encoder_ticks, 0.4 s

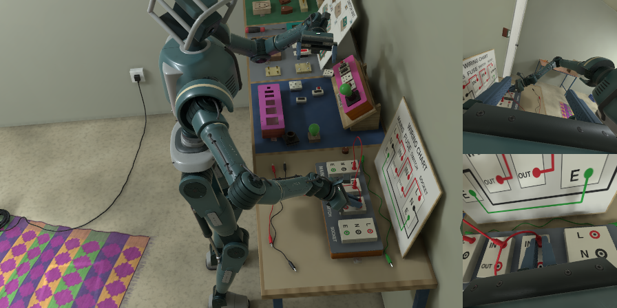R joints 60 68 -98 104 5 -28 83, 515 -323 898, 76 13 -64, 16 -99 0, 10. L joints 42 30 -21 102 -59 75 -42, 428 61 1230, -15 -99 -7, -98 14 13, 110. Torso joints 487. Base. Camera 200 -1568 2320, -5 73 -68, 100 -2 -9
2727,2825,934,3233,2109,1726,2988,10,2523,2393,1806,3209,1377,2901,1575,110,487,0,0,2048

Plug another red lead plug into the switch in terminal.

2726,2809,916,3208,2138,1729,2972,0,2530,2389,1802,3202,1374,2901,1577,110,485,0,0,2048
